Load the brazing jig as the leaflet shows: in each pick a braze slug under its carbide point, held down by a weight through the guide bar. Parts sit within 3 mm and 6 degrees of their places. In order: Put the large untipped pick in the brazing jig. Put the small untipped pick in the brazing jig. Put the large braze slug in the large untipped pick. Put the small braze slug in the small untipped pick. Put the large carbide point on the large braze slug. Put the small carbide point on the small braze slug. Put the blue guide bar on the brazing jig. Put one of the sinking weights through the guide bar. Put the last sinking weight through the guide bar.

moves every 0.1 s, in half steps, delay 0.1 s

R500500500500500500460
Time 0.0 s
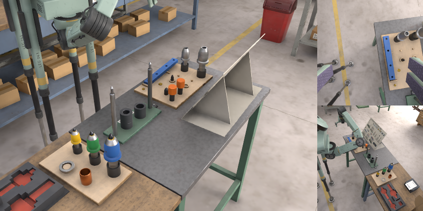C536 R484622617524595522571498430120e446615534

R509504498500504500460
R522510492502510498460
R540520485505520497460
R555530480505528495500
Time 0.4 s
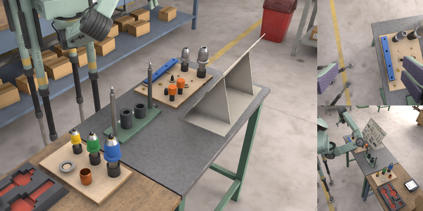C536 R487623616526594521568498426103e445616533

R568536477505532493500
R574538474506536491500
R577540472506538491500
R577538472504538491500e499506496
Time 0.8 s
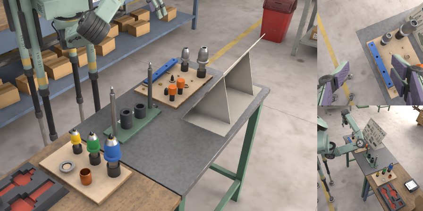C536 R502631611535592518547499412075e443618531

R577538472504538489500e504506499
R576538474504538489500e520522500
R579538473502538488500e532528504
R576538474502536490500e527516507
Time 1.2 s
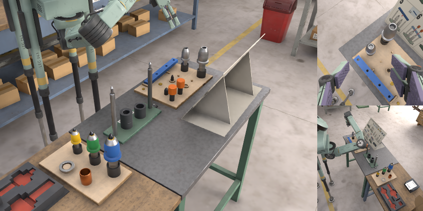C536 R518640606545589509521499402075e445620530

R579538473502538488500e520502512
R577536472500538488500e520498514
R574536474500538488500e533512517
R568532477500534490500e544528517
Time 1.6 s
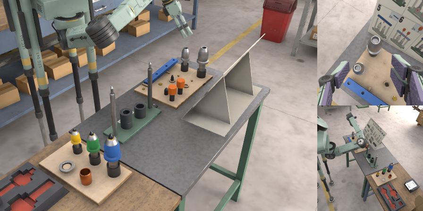C536 R535648600552586497494500400075e450622533

R554530482500526492500e536524515
R537524487497518493500e522512513
R518512493499510496500
R507504497
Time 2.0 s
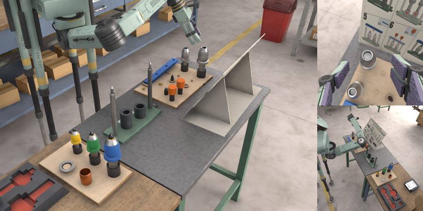C536 R545653596554583487477500403075e457626536

R502500500
hold
hold
hold
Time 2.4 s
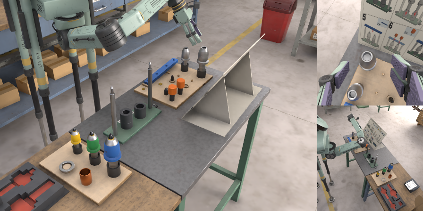C536 R545654596554583487476500403075e458627536

R508514500
R518532502
R528550502
R533562500
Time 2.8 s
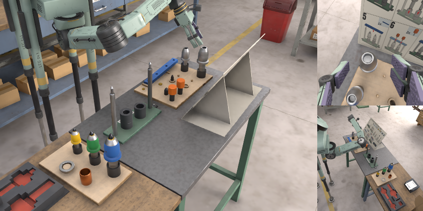C536 R548658597554583487476500403075e459628536

R529562500
R521558498
R513548498
R506538499
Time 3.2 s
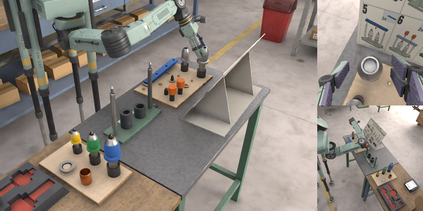C536 R553671596554583487476500403075e462634537

R502522498
hold
R500500500
R500500500500500500460
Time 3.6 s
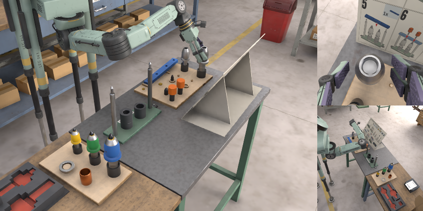C536 R554675596555583487476500403075e462636536

R500500500500500500460
R500500500500500500460
R500500500500500500460
R500500500500500500460
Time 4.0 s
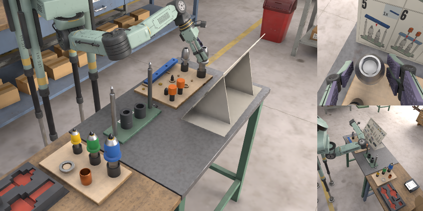C536 R554675596555583487476500403056e462636536

R500500500500500500460
R500500500500500500490
R500500500500500500490
R500500500500500500490
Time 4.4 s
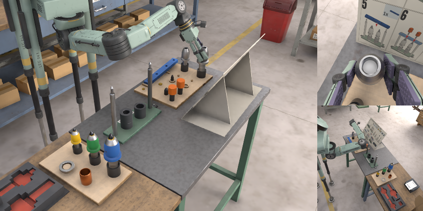C536 R554675596555583487476500403048e462636536

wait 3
R500496500
R500492500
R500484500
R500474500
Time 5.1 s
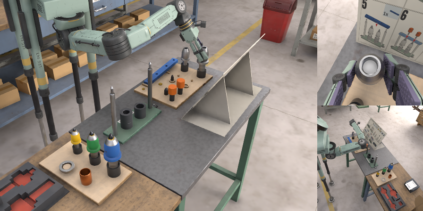C536 R554675596554583487476500403047e462636536

R500452502
R498434502
R488416498498502498500
R480416490500504498500
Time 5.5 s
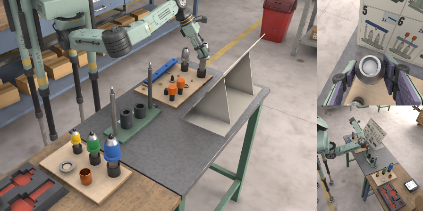C536 R554668596554583487476500403047e462633538

R458428473500506498500
R437444457498506498500
R419458443498508498500e436494455
R408466437500508500500e425502448
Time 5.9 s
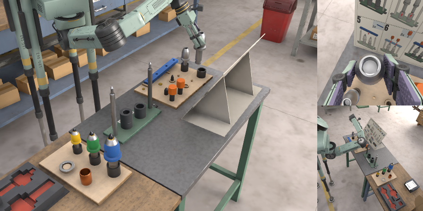C536 R547654591554583485473500404047e456626535

R407476435500508500500e416504449
R407480435500508500500e409502453
R405482434500508500500e407510457
R405482432498508500500
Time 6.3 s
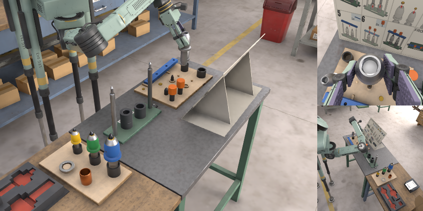C536 R528649577553583482468500405047e439627524

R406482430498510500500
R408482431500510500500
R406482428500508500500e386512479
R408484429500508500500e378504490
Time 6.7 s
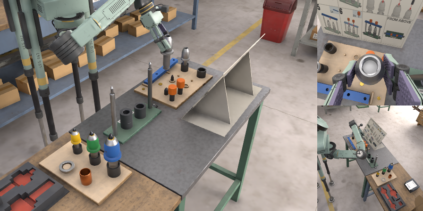C536 R508647563552583478462500408047e418631516

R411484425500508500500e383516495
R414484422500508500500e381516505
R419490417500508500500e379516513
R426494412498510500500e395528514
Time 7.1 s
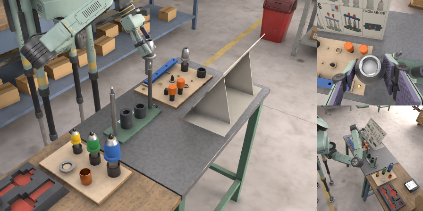C536 R490645547550583476457500410047e393634515

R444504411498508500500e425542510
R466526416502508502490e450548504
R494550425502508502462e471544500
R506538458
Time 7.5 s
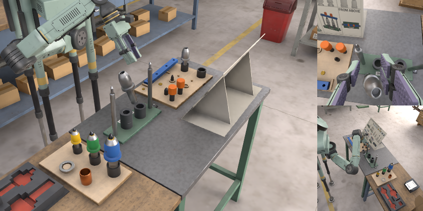C536 R478646528549583473452500412038e376642517

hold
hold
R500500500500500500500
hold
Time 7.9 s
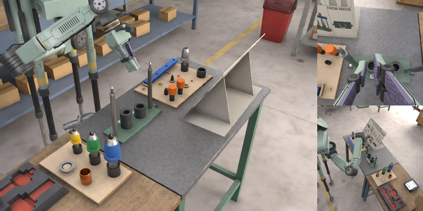C536 R479650523548583472450500413009e374645517

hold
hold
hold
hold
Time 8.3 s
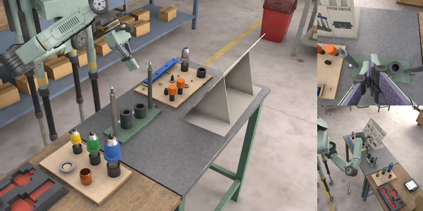C536 R479650523548583472450500413000e374645517

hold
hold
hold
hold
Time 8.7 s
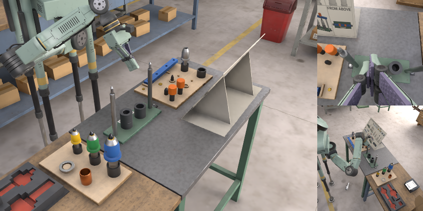C536 R479650523548583472450500413000e374645517

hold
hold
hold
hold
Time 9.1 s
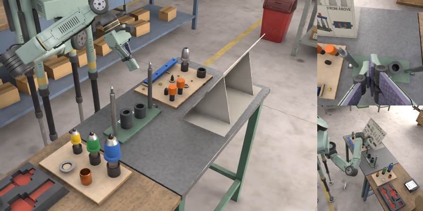C536 R479650523548583472450500413000e374645517

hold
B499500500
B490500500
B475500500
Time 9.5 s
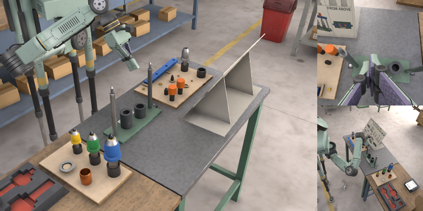C536 R479650523548583472450500413000e374645517

B459500500
B449500500
B446500500
B451500500
